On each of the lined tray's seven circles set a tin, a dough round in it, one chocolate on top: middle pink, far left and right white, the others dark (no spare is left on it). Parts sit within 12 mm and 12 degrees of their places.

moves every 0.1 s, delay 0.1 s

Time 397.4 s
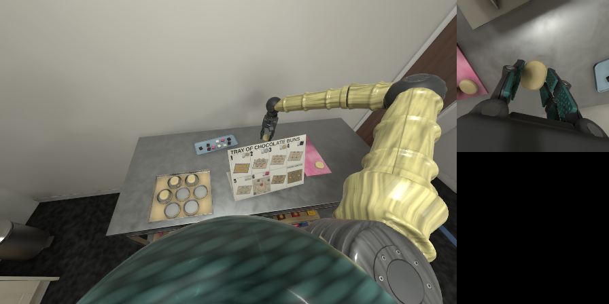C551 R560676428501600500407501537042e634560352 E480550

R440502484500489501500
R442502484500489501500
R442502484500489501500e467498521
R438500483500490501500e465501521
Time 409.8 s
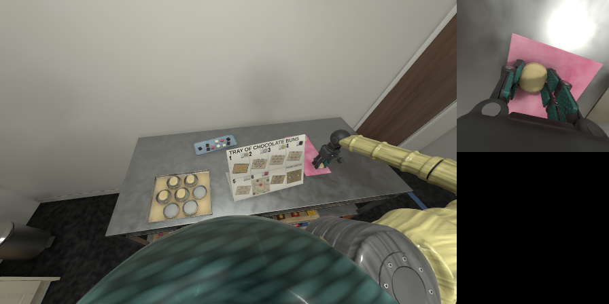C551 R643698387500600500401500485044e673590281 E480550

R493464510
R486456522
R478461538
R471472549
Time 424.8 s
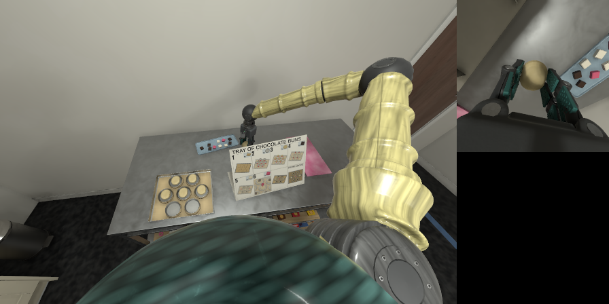C550 R528677413501600501429500571044e617553364 E480550

R435498477500485500500
R438499473500485500500
R441499469500485500500
R446500466500485501500
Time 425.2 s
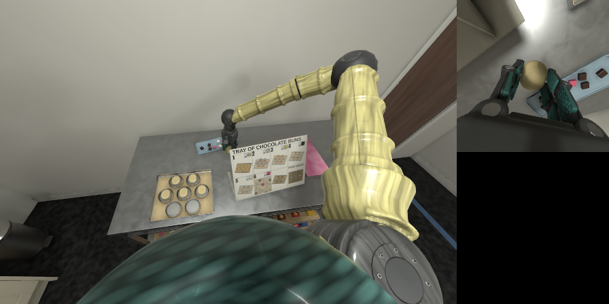C550 R502677403501600500415501553044e599551374 E480550

R448500463500486501500e459501512
R450500457500486500500e461500510
R452499452500486500500
R457499450500486500500
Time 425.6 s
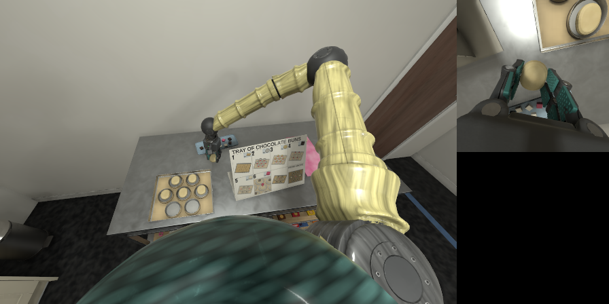C550 R479677386501600501406500533044e579551379 E480550

R461500448499486501500
R462500447499487501500
R462500447500488500500
R461500446500488500500e452504502
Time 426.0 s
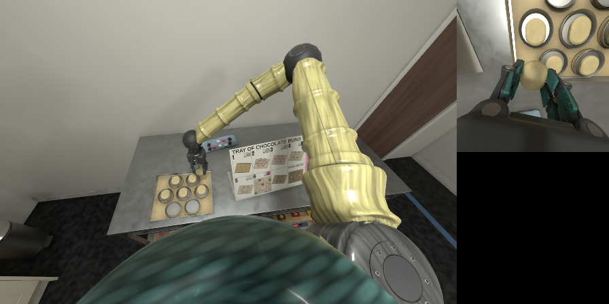C550 R461677363500600501401500513044e560549381 E480550

R462500445499489500500
R463502446499490500500
R463504447500491500500
R463508448500491501500
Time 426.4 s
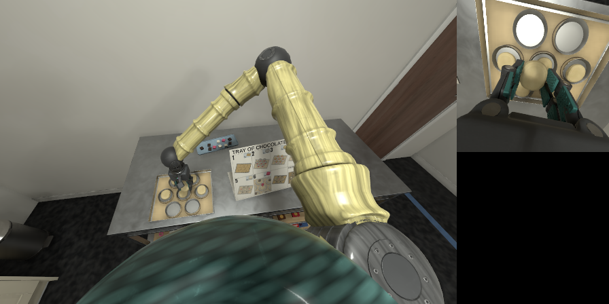C550 R445678340501600501400501497044e537551381 E480550

R465513451500492501500
R474517464499494500500
R485518478499496500500e475520495
R494512490
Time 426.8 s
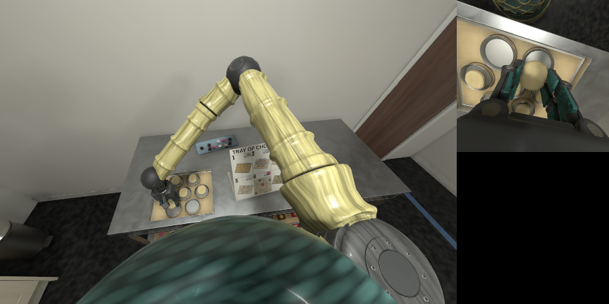C550 R432684322501600500401501486044e515557377 E480550

R499504497
hold
R500500500
R500501500
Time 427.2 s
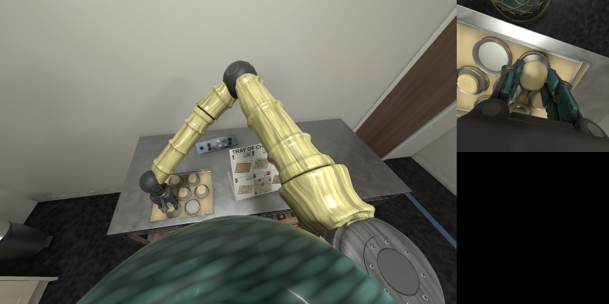C550 R431686320500600500401500486044e512560377 E480550

R499511501
R498521501500500501500
R498522500
R499516500
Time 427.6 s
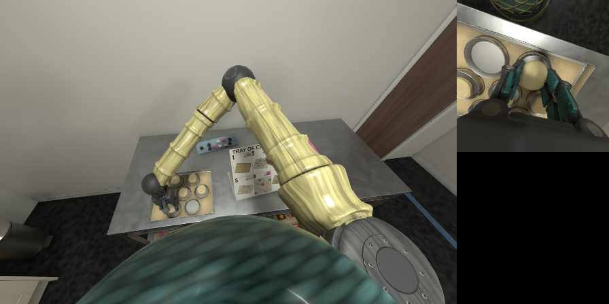C550 R431692320500600500401500486044e511563377 E480550

R500508500
hold
hold
hold
hold
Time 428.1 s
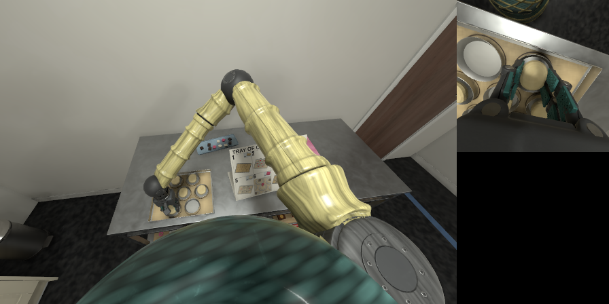C550 R431695320500600500401500486044e510566377 E480550

hold
R499499500
hold
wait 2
R501500500500500500518
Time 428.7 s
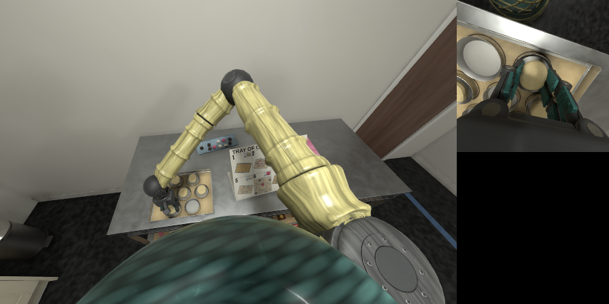C550 R430695320500600500401500486044e510566377 E480550

hold
R500500500
hold
R500494500
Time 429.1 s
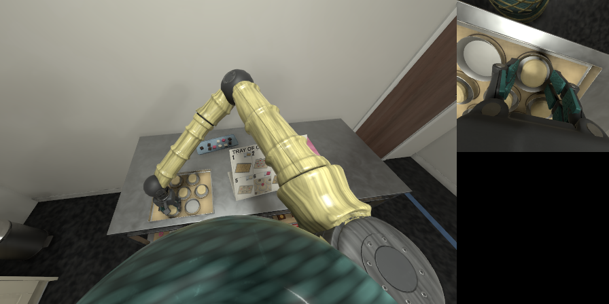C550 R430695321499600500401500486062e510566377 E480550

R501483502
R507472509500501499500
R517465523500504499500
R526466536500506500500e547474509
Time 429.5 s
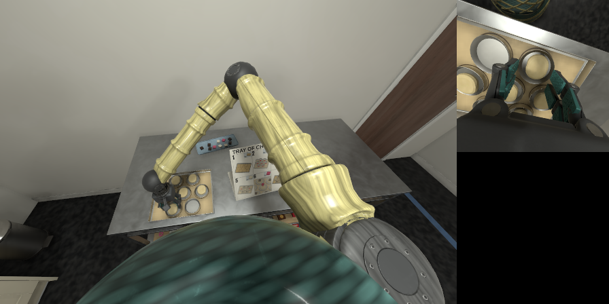C550 R433686324500600500401500487062e513561377 E480550

R533477546500507500500e556482510
R537489551500508500500
R538496553500509500500
R538498554500510499500
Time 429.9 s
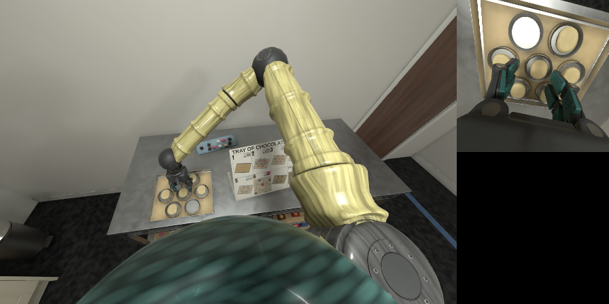C550 R447678344499600500400499498062e535552381 E480550

R538500552500510499500
R538500553500510500500
R538500553500511500500e549502498
R539499552500512499500e546502496
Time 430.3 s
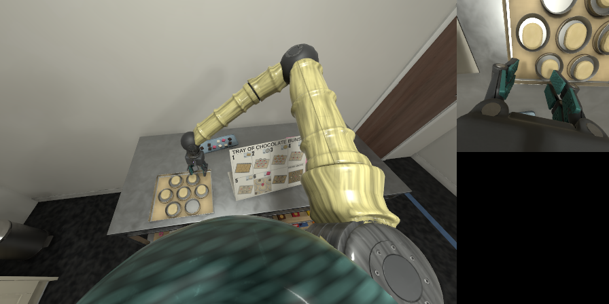C550 R464678367499600500401500514062e558550382 E480550

R540500551501512499500e542502495
R542500549501513500500
R546499546501513500500
R550500542500513499500
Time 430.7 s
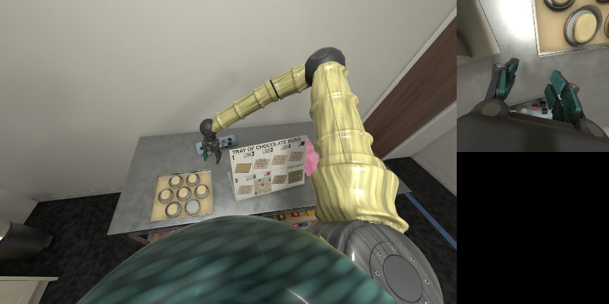C550 R482678389500600500405500532062e578551380 E480550

R553500538500514499500
R555499533501514500500
R558499528501514500500
R561499524500514500500
